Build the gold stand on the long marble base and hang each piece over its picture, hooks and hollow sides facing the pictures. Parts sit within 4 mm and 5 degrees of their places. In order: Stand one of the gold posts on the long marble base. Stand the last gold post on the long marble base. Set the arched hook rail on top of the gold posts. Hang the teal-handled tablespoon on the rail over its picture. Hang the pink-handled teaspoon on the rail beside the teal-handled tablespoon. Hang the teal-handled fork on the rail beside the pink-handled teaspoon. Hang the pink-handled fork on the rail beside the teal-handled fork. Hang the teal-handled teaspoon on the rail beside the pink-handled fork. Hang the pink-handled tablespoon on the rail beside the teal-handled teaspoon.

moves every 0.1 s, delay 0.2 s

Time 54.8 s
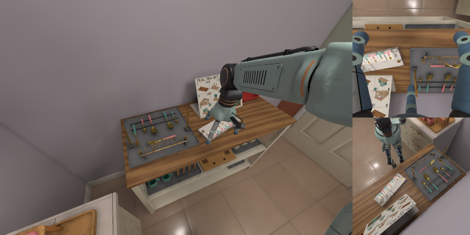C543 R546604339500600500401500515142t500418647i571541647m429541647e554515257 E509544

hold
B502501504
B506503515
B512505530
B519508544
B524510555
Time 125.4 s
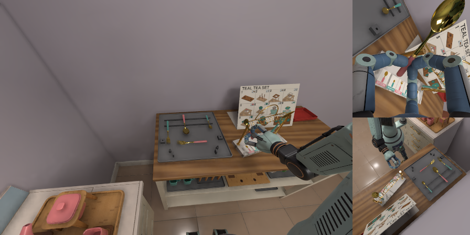C543 R598621350488544589587461531005t500486632i507505631m495505632e572516267 E497544

R550509513508505518500
R550511515508504515500
R549512517509502513500
R547512519509500510500
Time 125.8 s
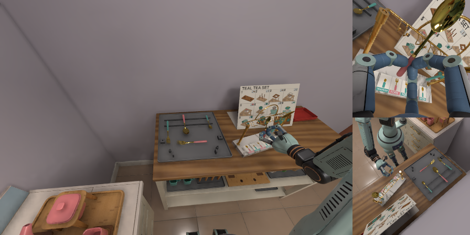C543 R620624355486530594597485519005t500486632i507505631m495505632e591527276 E497544

R546513520509498507500
R545513521509497505500
R536511518507498503500
R524508513505499501500
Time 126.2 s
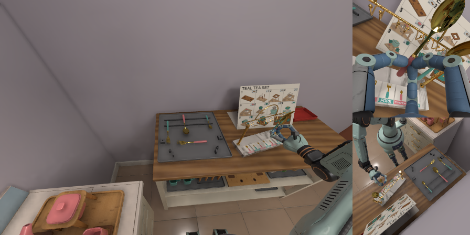C543 R641629364481515597598498520005t500486632i507505631m495505632e610544282 E497544

R512504508
hold
hold
R499500504500498500500
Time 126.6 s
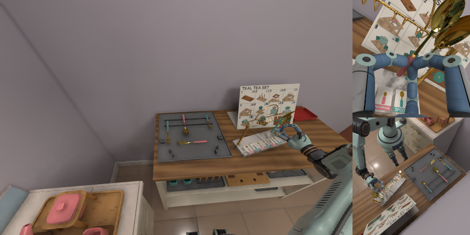C543 R650632369478509597598498522005t500486632i507505631m495505632e618557284 E497544

R498500508500496500500
R498500513501496500500
R496499515501496500500
R495501514
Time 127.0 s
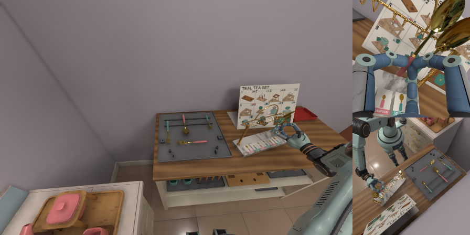C543 R650632370475509597597498525005t500486632i507505631m495505632e619558285 E497544

R496503512
R498506508
R499509504
R500511502
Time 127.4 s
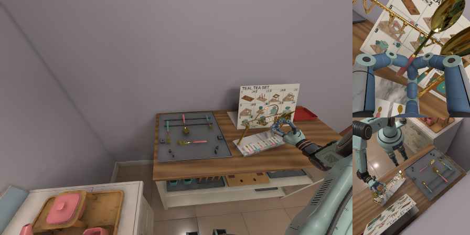C543 R648633377472508596596498528005t500486632i507505631m495505632e618561288 E497544

R500511501
R500509500
R500506500
hold
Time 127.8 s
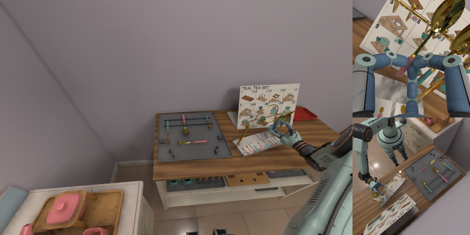C543 R648637378472508596596498528005t500486632i507505631m495505632e619564290 E497544

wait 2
Rt500504498i496497497m504495496
Rt500502499i501499499m499498498
Rt500499500i505502501m493502500
Rt500498501i507503502m491503501
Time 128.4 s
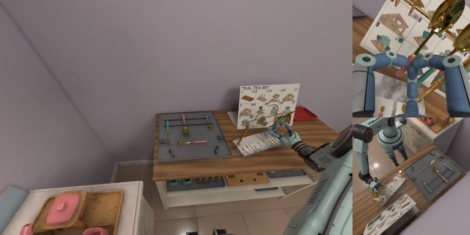C543 R648638378472508596596498528005t500485632i507505631m495505632e619566290 E497544

Rt500497501i507503502m491503501
Rm493502501
Rt500499500i502501500m498501500
hold
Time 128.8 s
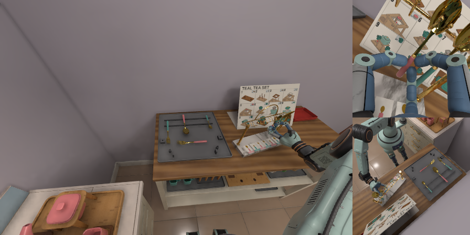C543 R648638378472508596596498528015t500484633i513508632m487508632e619566290 E497544

hold
hold
R502500492
R503499484t500498500i502501500m498501500
R497495477498500500500
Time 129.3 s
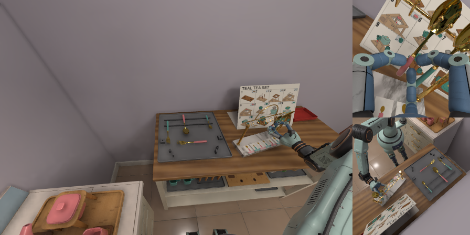C543 R648638377472508596596498528019t500483633i515509632m485509632e619566290 E497544

R487492473496501500500
R472488473494503498500
R458485476493503496500
R451485479492502494500
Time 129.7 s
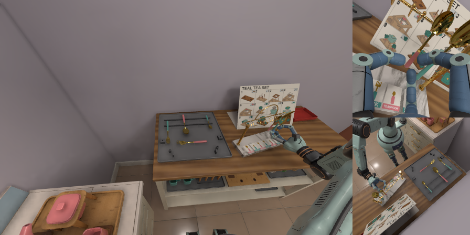C543 R645636367474512596597499526022t500481633i517510633m483510632e619559286 E497544

R449486481491501491500
R448487482491500488500
R447488484492498486500
R446489486492495483500
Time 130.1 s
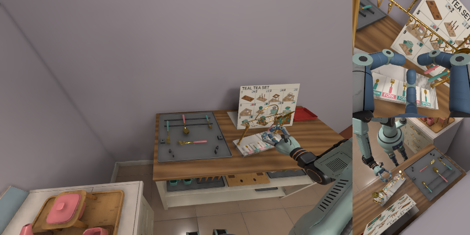C543 R624630357480526595597491523023t500481633i517510633m483510632e604539281 E497544

R446491488493493480500
R445493491493491478500
R446494493493488477500
R449496496494486477500
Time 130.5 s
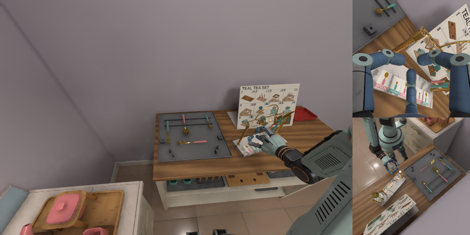C543 R600627351483541590589467531023t500481633i517510633m483510632e584523275 E497544

R453498498496485477500
R455500501496484477500
R456501503496484478500
R457502504496483479500
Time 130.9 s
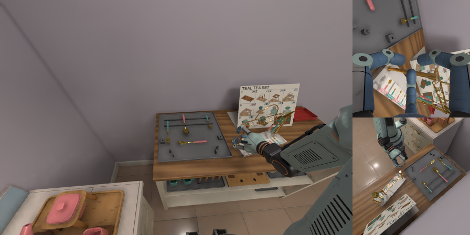C543 R578625349483554583564442551023t500481633i517510633m483510632e567515267 E497544

R459503505497482479500
R461504507497481479500
R462506508496481480500
R462507510496481480500
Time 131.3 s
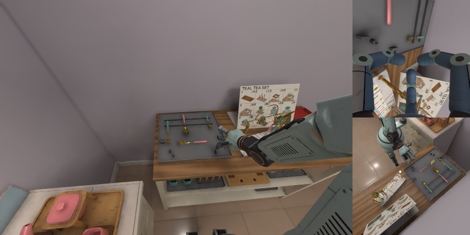C543 R560627350482563575526430566023t500481633i517510633m483510632e558513262 E497544

R463507511496481480500
R462508513496480480500
R463509514496480481500
R467510514495482483500
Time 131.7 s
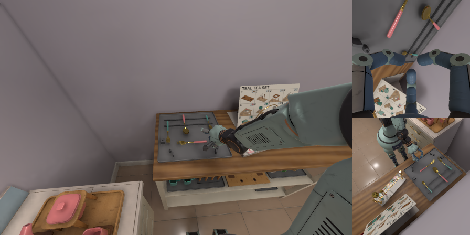C543 R543630355483573566484432572023t500481633i517510633m483510632e554513263 E497544

R470509514495483484500
R474508511496485487500
R480507508497490491500
R485505507498493493500
